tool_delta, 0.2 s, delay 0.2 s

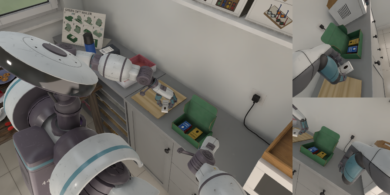R 279 1001 659, 9 95 31, 62 -30 72, 0, tips 30 54 100, 26 60 154, 9 54 93. L 105 1042 1020, 5 99 14, -98 3 18, 34, tips 22 -30 153, 30 -85 154, 5 -85 154. Base. Camera 1958, -1 69 72, 100 1 0

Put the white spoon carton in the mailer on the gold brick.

R500500500t501500500i500499500m500500500 L523482494503499519485t501483496i500511497m500506498 B500500500
